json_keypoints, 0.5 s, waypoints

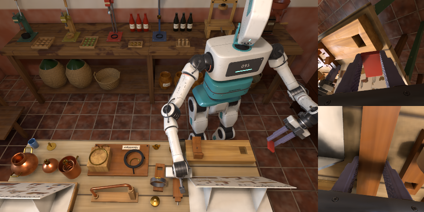R 474 -460 18, -25 7 -96, -27 -96 0, 49. L 463 94 153, -3 -61 -79, 54 66 -53, 39. Base. Camera 882 -649 1113, -65 15 -75, 23 97 -1
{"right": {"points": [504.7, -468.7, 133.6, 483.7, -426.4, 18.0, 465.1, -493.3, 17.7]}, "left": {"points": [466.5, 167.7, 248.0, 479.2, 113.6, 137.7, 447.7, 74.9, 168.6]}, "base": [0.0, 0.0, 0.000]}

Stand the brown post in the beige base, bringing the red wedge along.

{"right": {"points": [497.8, -471.9, 174.2, 480.0, -432.1, 58.5, 465.1, -489.7, 56.3]}, "left": {"points": [466.7, 167.7, 247.9, 476.9, 110.4, 140.1, 450.5, 78.1, 166.0]}, "base": [-0.2, 0.0, 0.000]}
